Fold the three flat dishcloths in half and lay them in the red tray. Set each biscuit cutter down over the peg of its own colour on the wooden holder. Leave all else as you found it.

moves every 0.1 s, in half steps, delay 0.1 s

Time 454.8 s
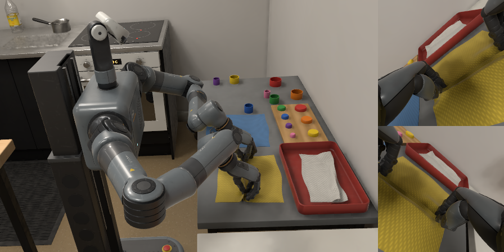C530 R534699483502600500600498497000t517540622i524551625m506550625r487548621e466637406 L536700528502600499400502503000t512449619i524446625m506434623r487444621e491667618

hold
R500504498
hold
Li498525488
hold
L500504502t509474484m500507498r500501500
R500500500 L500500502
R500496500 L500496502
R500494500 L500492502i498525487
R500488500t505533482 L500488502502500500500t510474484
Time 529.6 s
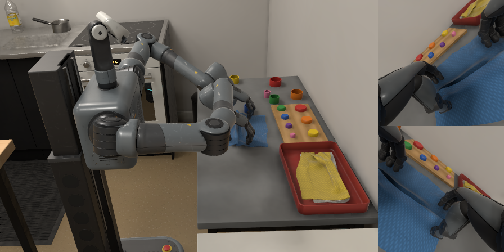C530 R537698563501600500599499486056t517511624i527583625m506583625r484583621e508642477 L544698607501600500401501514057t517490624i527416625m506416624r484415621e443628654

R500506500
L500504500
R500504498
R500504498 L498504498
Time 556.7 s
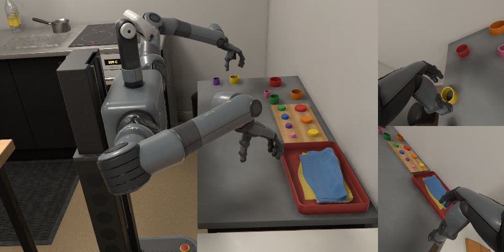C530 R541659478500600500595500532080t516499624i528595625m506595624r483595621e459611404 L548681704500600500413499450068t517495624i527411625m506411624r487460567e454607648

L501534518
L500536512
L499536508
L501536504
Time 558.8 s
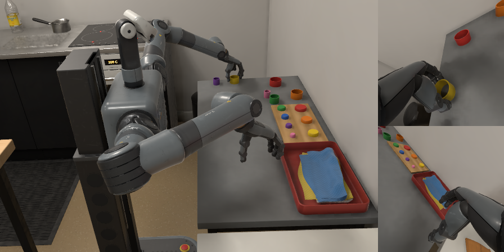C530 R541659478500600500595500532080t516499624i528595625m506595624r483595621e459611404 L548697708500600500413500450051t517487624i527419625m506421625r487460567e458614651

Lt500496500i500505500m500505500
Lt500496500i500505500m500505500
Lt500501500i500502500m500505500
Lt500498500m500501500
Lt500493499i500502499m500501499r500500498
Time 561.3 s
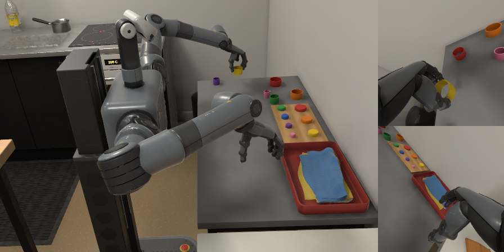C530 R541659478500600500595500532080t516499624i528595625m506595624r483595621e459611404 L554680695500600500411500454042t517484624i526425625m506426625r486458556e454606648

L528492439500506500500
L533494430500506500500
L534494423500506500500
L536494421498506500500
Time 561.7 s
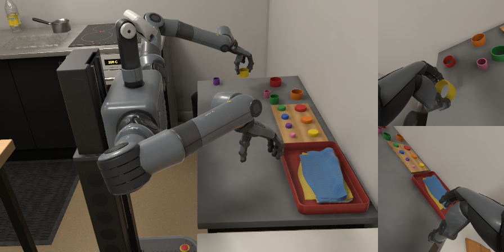C530 R541659478500600500595500532080t516499624i528595625m506595624r483595621e459611404 L560679682500600501410500457042t517484624i526425625m506426625r486458556e454605647

L537496419498508500500
L539496415500508500500
L540496412500506498500
L540496412500506498500
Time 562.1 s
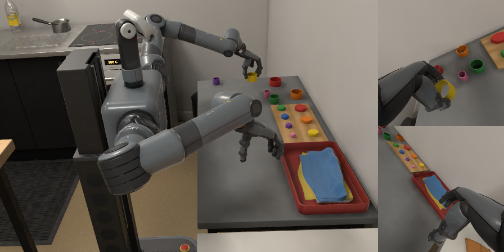C530 R541659478500600500595500532080t516499624i528595625m506595624r483595621e459611404 L569678661500600500407500462042t517484624i526425625m506426625r486458556e457608649

L540498412500506500500
L541498414500506500500
L539498417500508500500
L537500417500508500500
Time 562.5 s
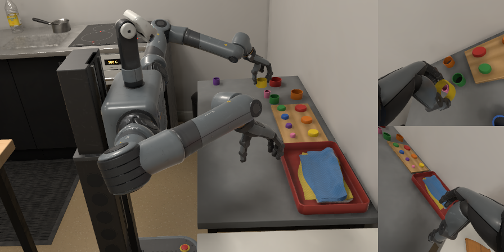C530 R541659478500600500595500532080t516499624i528595625m506595624r483595621e459611404 L577677643500600500406500467042t517484624i526425625m506426625r486458556e463616651

L537500417500506500500
L537500419498506500500
L538502421498508500500e554542497
L538502421500508500500
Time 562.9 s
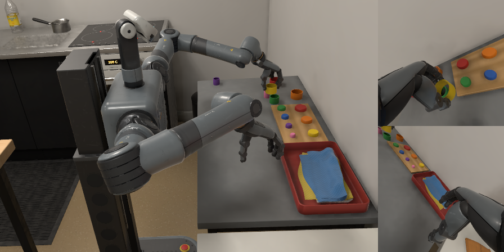C530 R541659478500600500595500532080t516499624i528595625m506595624r483595621e459611404 L585677625500600500404500472042t517484624i526425625m506426625r486458556e474627652

L537502419500506498500
L535502419500506498500
L535504419500506500500
L537504419500508500500
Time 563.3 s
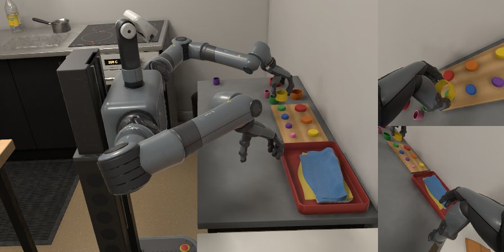C530 R541659478500600500595500532080t516499624i528595625m506595624r483595621e459611404 L592678607500600500403500476042t517484624i526425625m506426625r486458556e487636648

L537504419500508500500
L535504419500506500500
L534506423500506500500
L533506430500506498500
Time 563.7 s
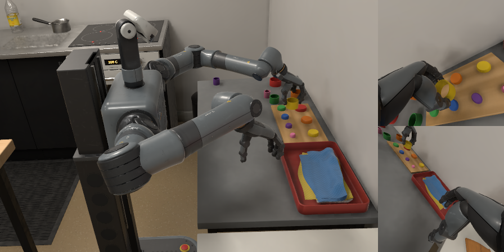C530 R541659478500600500595500532080t516499624i528595625m506595624r483595621e459611404 L599679590500600500402500481042t517484624i526425625m506426625r486458556e500642640

L530506434500506498500
L526506439500506498500e541506465
L523506445500504500500
L522504452500504500500
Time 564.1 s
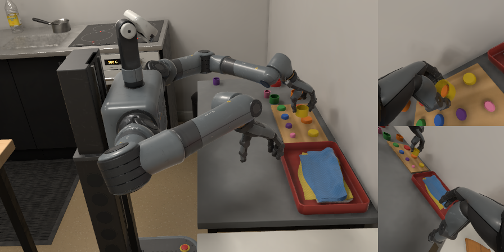C530 R541659478500600500595500532080t516499624i528595625m506595624r483595621e459611404 L604680578500600500401500484042t517484624i526425625m506426625r486458556e509645632

L521506456500504500500
L518508461500504500500
L515508465
L514512471500502498500
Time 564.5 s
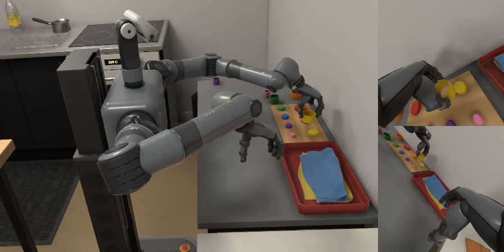C530 R541659478500600500595500532080t516499624i528595625m506595624r483595621e459611404 L609682569500600500401500487042t517484624i526425625m506426625r486458556e515646625

L510516476
L509516478
L507512483
L506510487
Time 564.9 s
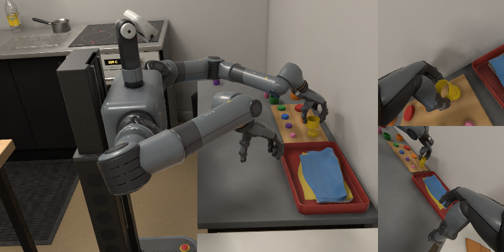C530 R541659478500600500595500532080t516499624i528595625m506595624r483595621e459611404 L610685565500600500401500488042t517484624i526425625m506426625r486458556e517648622

hold
L500502498500502500500
L500500500
L500500500500500500500
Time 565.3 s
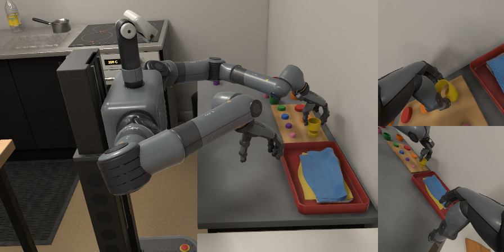C530 R541659478500600500595500532080t516499624i528595625m506595624r483595621e459611404 L611686564500600500401500488042t517484624i526425625m506426625r486458556e517649621

hold
L500504500
L502508500
L502510502
L502512502
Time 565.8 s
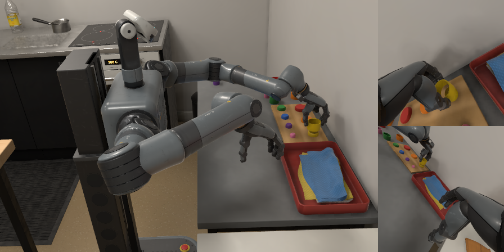C530 R541659478500600500595500532080t516499624i528595625m506595624r483595621e459611404 L611687564500600500401500488042t517484624i526425625m506426625r486458556e517649621

L500512500
L500512500
L500510500
L500508500
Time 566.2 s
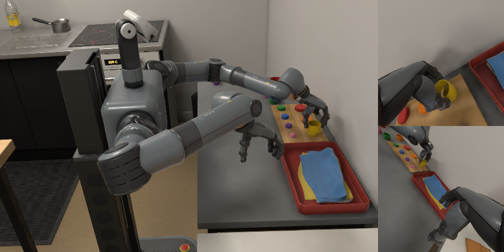C530 R541659478500600500595500532080t516499624i528595625m506595624r483595621e459611404 L611690564500600500401500488042t517484624i526425625m506426625r486458556e517650621

L500508500
L500508500
L500506500
L500506500
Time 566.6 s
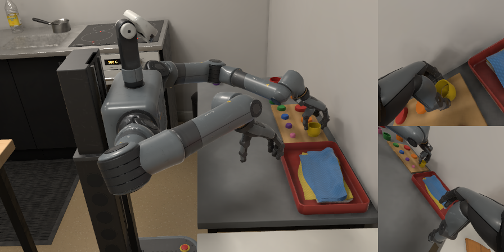C530 R541659478500600500595500532080t516499624i528595625m506595624r483595621e459611404 L611691564500600500401500488042t517484624i526425625m506426625r486458556e517651621

L498506500
L498506500
L500506500
hold
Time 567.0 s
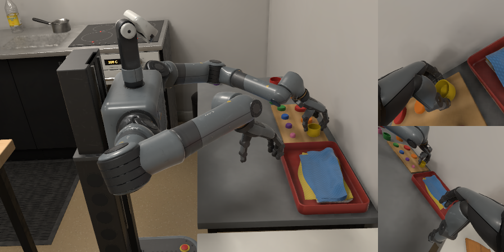C530 R541659478500600500595500532080t516499624i528595625m506595624r483595621e459611404 L611693564500600500401500488042t517484624i526425625m506426625r486458556e517652621

L500504500
hold
L500502500
L500502500
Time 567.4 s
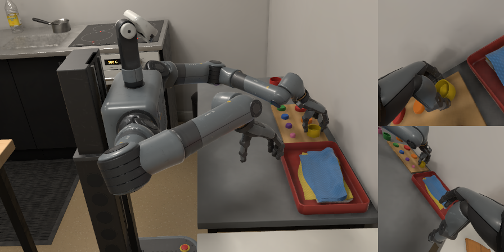C530 R541659478500600500595500532080t516499624i528595625m506595624r483595621e459611404 L611694564500600500401500488042t517484624i526425625m506426625r486458556e517652620

L500504500
hold
L500504500
L500506500
hold
L500500500
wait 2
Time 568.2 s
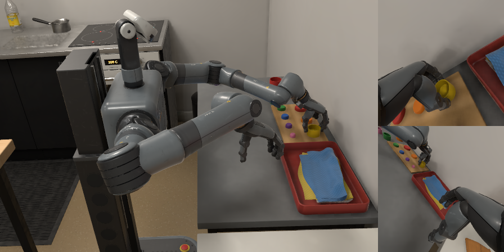C530 R541659478500600500595500532080t516499624i528595625m506595624r483595621e459611404 L611694564500600500401500488042t517484624i526425625m506426625r486458556e517652620

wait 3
Lt501491499i500504500m500504499
Lt500497500i500502500m500502500
Lt500501500i500499500m500499500
Lm500499500
Lt500502500i500498500m500498500
Lt500502500i500498500m500497500
Lt500505500i500495500m500494500r500500501
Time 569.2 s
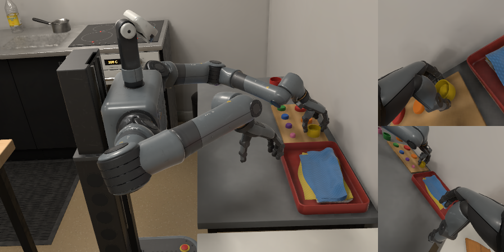C530 R541659478500600500595500532080t516499624i528595625m506595624r483595621e459611404 L611694564500600500401500488047t517487624i526423625m506425625r486458556e517652620

Lt500506500i501493500m500491500r500501505
Lt500504500r500503506
Lr500502507
Lr500501505
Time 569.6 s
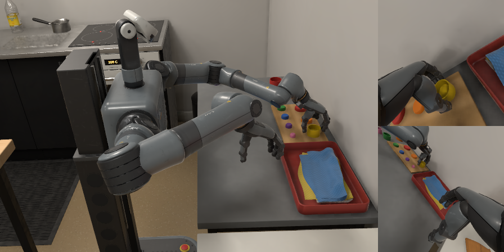C530 R541659478500600500595500532080t516499624i528595625m506595624r483595621e459611404 L611694564500600500401500488059t517492624i527416625m506416625r487460561e517652620

Lr500500504
hold
hold
L500492500
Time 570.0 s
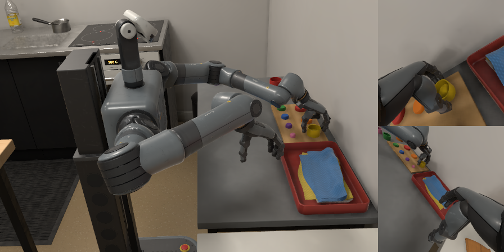C530 R541659478500600500595500532080t516499624i528595625m506595624r483595621e459611404 L611694564500600500401500488060t517492624i527415625m506415625r487460566e517652620

L498484500
L498476502
L500470502
L501466504
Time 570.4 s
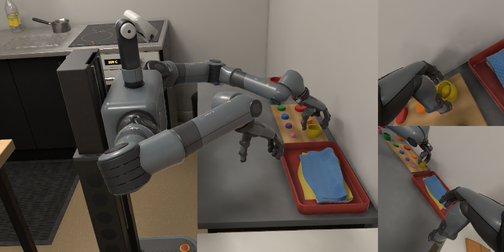C530 R541659478500600500595500532080t516499624i528595625m506595624r483595621e459611404 L611689564500600500401500488060t517492624i527415625m506415625r487460566e517651621

L500464510500498502500
L501462528
L501464544500496500500i500499500m500499500
L499474557500492500500
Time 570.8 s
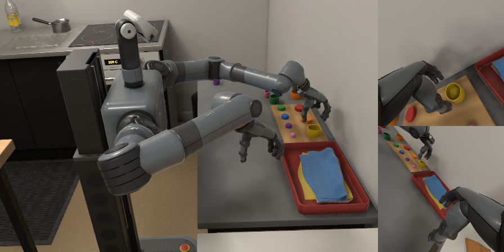C530 R541659478500600500595500532080t516499624i528595625m506595624r483595621e459611404 L612681570500600500401500486060t517492624i527415625m506415625r487460566e516647623

L496486561500490500500t500501500i500498500m500498500
L493494568500490500500i500499500m500499500
L489496571500490500500i500498500m500498500e471488535
L488494573500488500500t500501500i500499500m500499500
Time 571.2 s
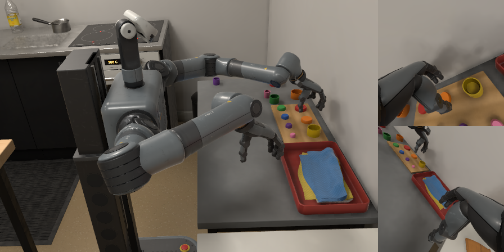C530 R541659478500600500595500532080t516499624i528595625m506595624r483595621e459611404 L610679586500600500402500478063t517493624i527413625m506413625r487460566e511645630

L488496575500488500500t500502500i500498500m500498500
L488498575500488500500i500499500m500499500
L492496574500488500500i500499500m500499500
L498498573500488502500
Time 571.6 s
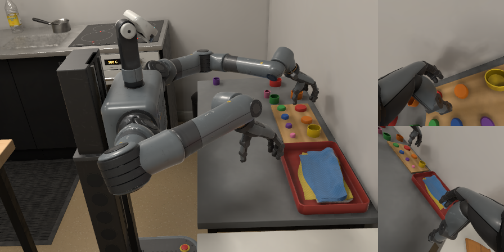C530 R541659478500600500595500532080t516499624i528595625m506595624r483595621e459611404 L608678600500600500405500470065t516494624i527412625m506412625r487460566e505644636

L502500573500488500500
L506502572500488500500
L510502573500488500500e493490507
L512502573500488500500e495490505
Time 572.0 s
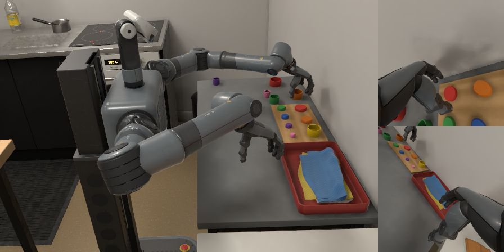C530 R541659478500600500595500532080t516499624i528595625m506595624r483595621e459611404 L610679616500600500408499462066t516494624i527412625m506412625r487460566e502643639

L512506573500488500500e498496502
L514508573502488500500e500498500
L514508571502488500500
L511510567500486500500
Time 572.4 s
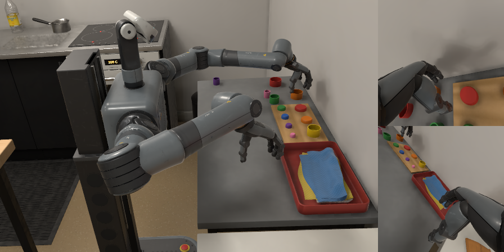C530 R541659478500600500595500532080t516499624i528595625m506595624r483595621e459611404 L614680634499600500412499452066t516494624i527412625m506412625r487460566e502642639

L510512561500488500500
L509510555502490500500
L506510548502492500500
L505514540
